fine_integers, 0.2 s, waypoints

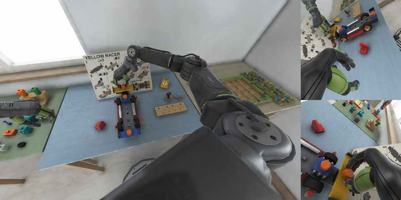R 582 -144 138, -1 -1 -100, 33 94 -2, 21, tips 15 30 124, 24 66 125, 6 67 125, -10 40 58, -21 40 53. L 504 252 179, 0 1 -100, -2 100 1, 33, tips 16 -23 124, 24 -70 126, 6 -71 125, -10 -41 66, -21 -39 59. Base. Camera 87 -39 588, 53 -33 -78, -53 -85 0
58230,-14379,13796,-5298,-30893,243,2122,1505,3046,12359,2408,6645,12520,598,6691,12503,-969,4013,5821,-2133,4024,5259,50372,25169,17853,-329,31404,108,3264,1554,-2289,12440,2399,-7034,12559,592,-7073,12549,-976,-4062,6578,-2144,-3934,5943,0,0,0

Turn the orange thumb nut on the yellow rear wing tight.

58178,-14361,13696,-10582,-29505,104,606,1597,4074,12058,2308,5945,12320,598,5891,12303,-970,4086,5674,-2112,4081,5187,50406,25158,17891,-325,31403,109,3244,1556,-2308,12443,2397,-7037,12558,590,-7076,12546,-979,-4061,6581,-2080,-3942,5882,-8,-3,-3
